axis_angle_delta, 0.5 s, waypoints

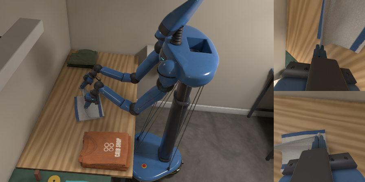R 700 -168 141, 59 20 -78, 33 -94 1, 5. L 623 64 142, 44 14 -89, -85 -26 -46, 3. Base. Camera 323 1342 1479, -5 -75 -66, -99 -2 10

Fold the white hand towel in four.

right position: 2.4 0.7 -4.7; rotation: -0.33 0.94 0.00 4.0; gripper: 0.7
left position: 2.7 0.9 -4.7; rotation: -0.31 0.91 0.29 7.8; gripper: 0.0
base: 0.0 0.0 0.0
